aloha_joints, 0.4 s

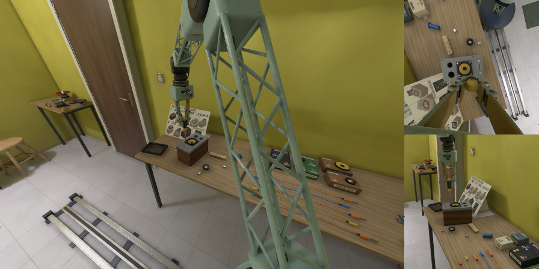R joints 3 32 86 0 62 163, 844 -37 310, 0 0 -100, -25 97 0, 30. Torso joints 31. Base. Head -24 32. Camera 61 175 722, 77 -34 -54, -40 -92 0
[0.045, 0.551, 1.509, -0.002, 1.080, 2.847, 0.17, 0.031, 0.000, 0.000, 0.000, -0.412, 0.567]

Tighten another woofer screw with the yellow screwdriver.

[0.047, 0.550, 1.499, 0.003, 1.093, 2.844, 0.13, 0.031, 0.000, 0.000, 0.000, -0.412, 0.567]
